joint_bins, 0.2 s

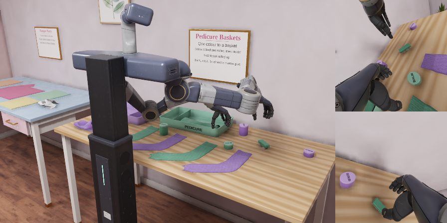R joints 51 80 -86 70 51 -65 52, 639 -376 172, 1 1 -100, 89 -45 0, 56, tips 15 11 124, 21 82 126, 4 83 126, -12 82 122, -28 85 109. L joints -30 49 -24 61 7 -72 18, 527 -194 117, 0 1 -100, -83 56 1, 76, tips 15 -1 124, 21 -92 125, 4 -92 125, -12 -92 122, -27 -91 109. Torso joints 610. Base. Camera -917 -931 751, 75 58 -32, 60 -80 -2

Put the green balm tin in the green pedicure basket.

133 128 127 116 126 128 135 148 128 128 128 128 128 128 128 128 128 128 128 128 128 128 128 115 134 126 108 131 143 128 201 128 128 128 128 128 128 128 128 128 128 128 128 128 128 128 128 128 128 128
